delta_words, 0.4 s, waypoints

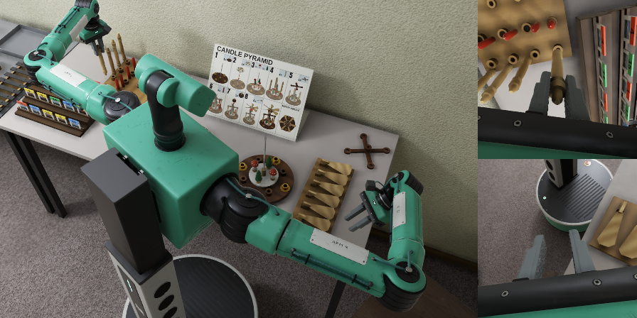R 340 1284 800, -68 72 -15, -21 0 98, 30. L -590 1253 1622, -1 100 0, -71 0 -70, 18. Base. Camera 1473, -1 77 64, 100 1 0

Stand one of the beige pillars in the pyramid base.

R right 0 L right 137 up 13 near 89 tipaway 0 close 18 B500500500
